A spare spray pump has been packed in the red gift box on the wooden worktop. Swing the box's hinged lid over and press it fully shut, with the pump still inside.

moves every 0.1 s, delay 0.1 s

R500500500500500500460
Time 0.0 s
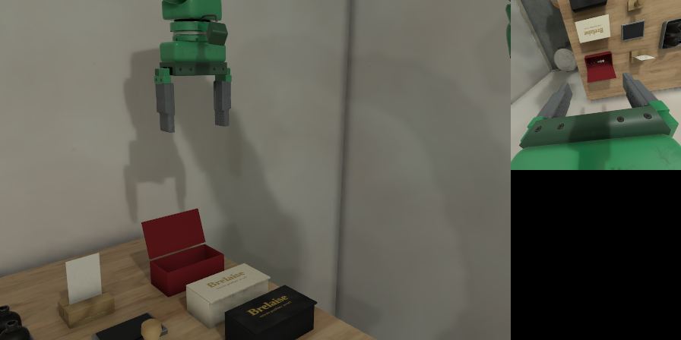C514 R475526425500600500423500436094e528444385

R498504502500500500460
R495509506500500500460
R489519512500500500460
R482531518500500500460
R477539523500500500460
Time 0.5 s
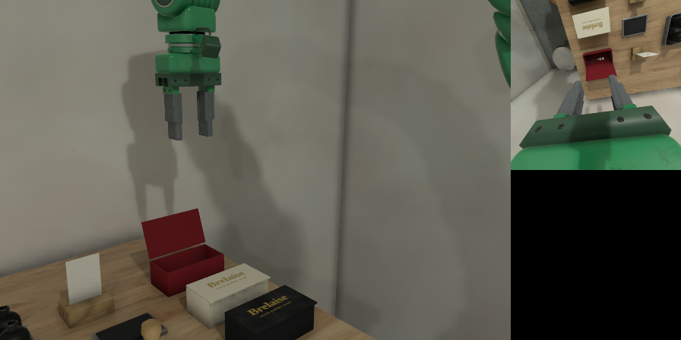C514 R471533429500600500423500436041e525447388

R475541525500499500466
R475543525
R477544525501500501500
R481542521
R486535515
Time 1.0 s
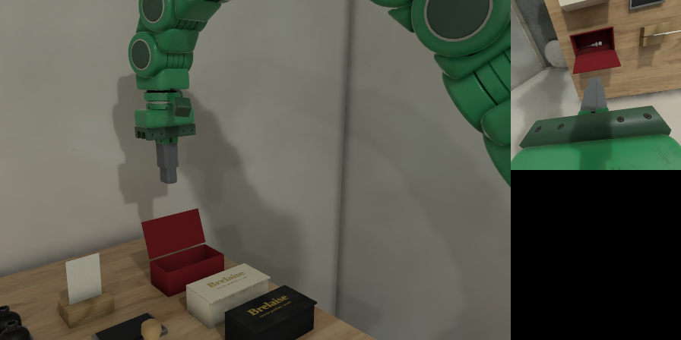C514 R458558442501600499424500435000e508467405

R490524510
R495513506
R499505502
R500501500
hold
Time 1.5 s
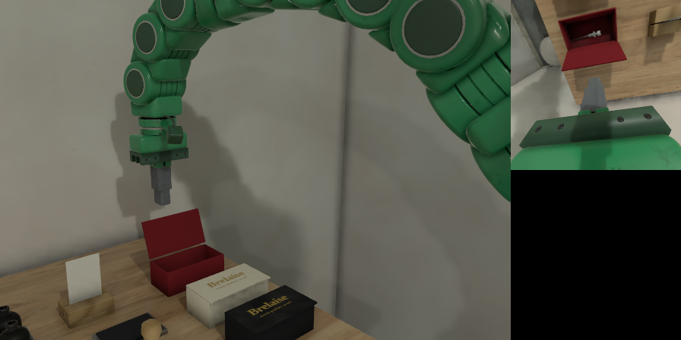C514 R455565445500600500424500435000e505472407

hold
R500500500
R500506500
R501513499
R502519497
R504519495
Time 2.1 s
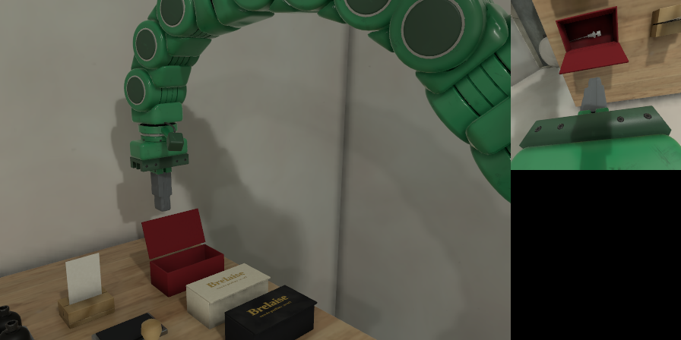C514 R455569445500600500424500435000e505473407

R508509490
R513497484
R516495481
R517499481
R516503482
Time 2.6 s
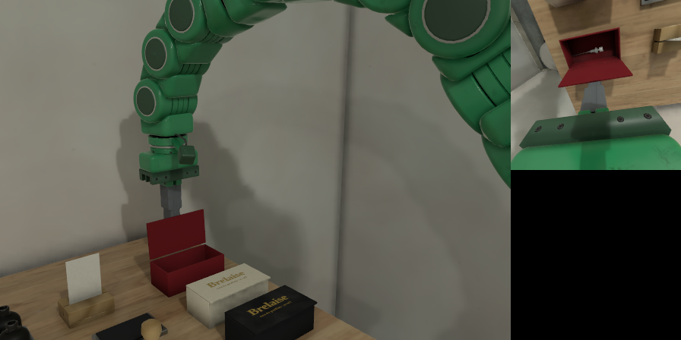C514 R461572438500600500424500435000e508471403

R516508481
R513513484
R512517487
R509517490
R504515494
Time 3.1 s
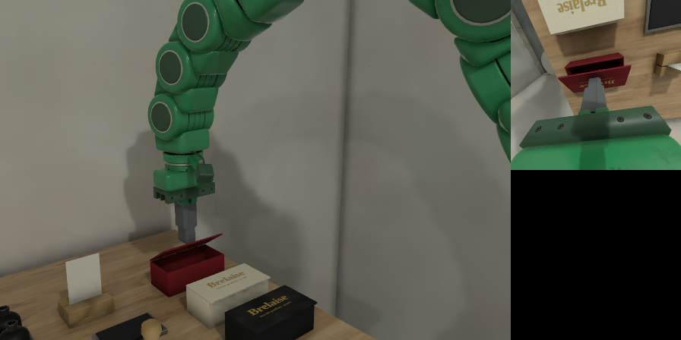C514 R469579429500600500424500435000e512469397

R503514497
R502511498
R501509499
R500507500
hold
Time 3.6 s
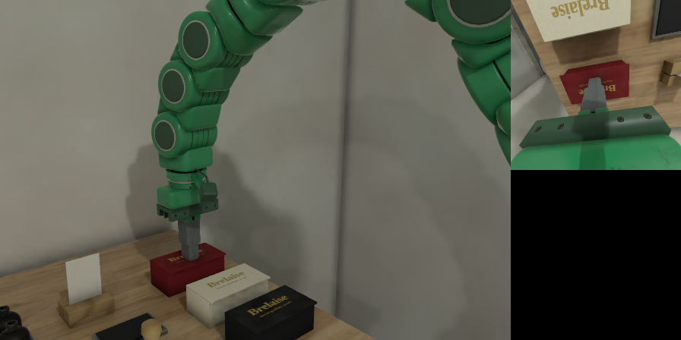C514 R470585428500600500424500435000e511473397

hold
R500498500
R500490500500500500540
R501477499500500500540
R504466497500500500540
R508461494500500500540
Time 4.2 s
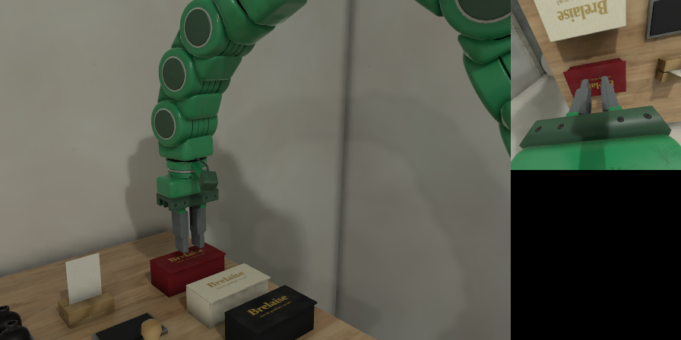C514 R470578427500600500424500435029e512470396

R511461492500500500540
R514465490500500499540
R515469490499500499529
R511478493
R507488495
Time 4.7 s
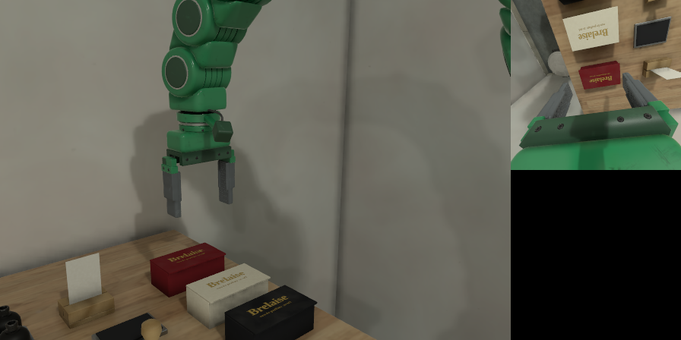C514 R477559423499600500424500435094e522457388

R504495497
hold
R500499500500500500500
hold
R500500500
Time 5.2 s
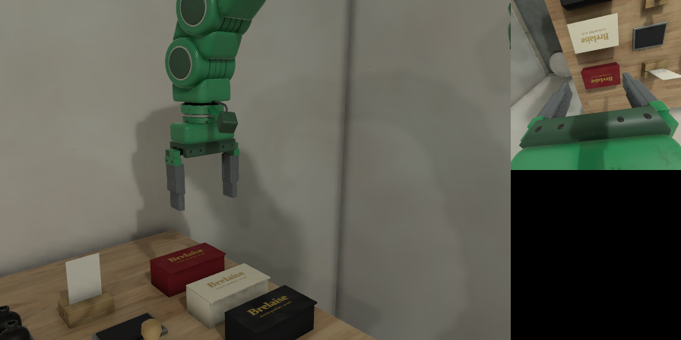C514 R478557422500600500424500435094e525455387

hold
hold
hold
hold
hold
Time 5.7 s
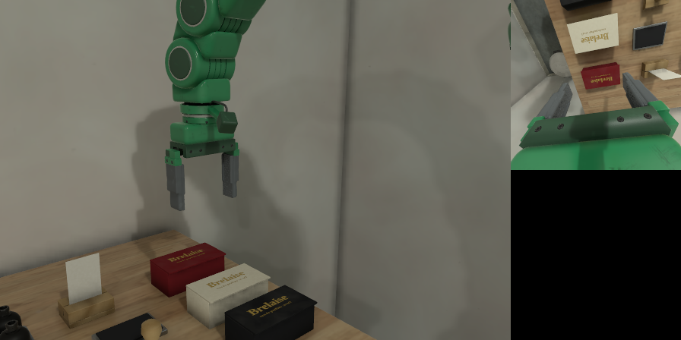C514 R478557422500600500424500435094e525455387

done
